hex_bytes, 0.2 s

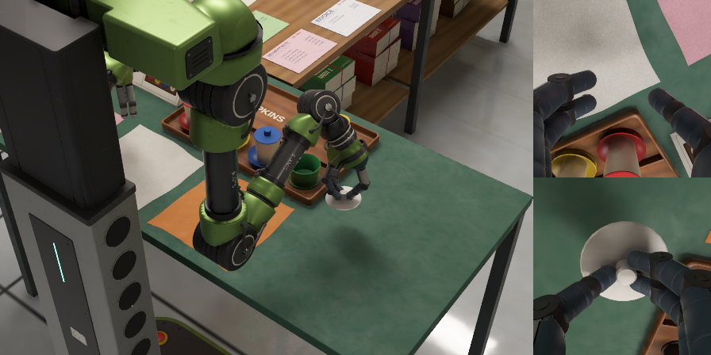R 169 1270 1338, 0 100 -1, -93 1 36, 8, tips 0 -12 145, 12 12 146, -12 13 146. L -368 1265 1661, -1 100 0, -29 0 96, 44, tips 0 31 146, 12 -30 147, -12 -30 147. Base. Camera 2168, 0 67 74, 100 1 0

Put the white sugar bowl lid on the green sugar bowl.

69295D7F07FB8026D0FFF800800800800800800800800800800800800800800800A63800800800800800800800800800800800800
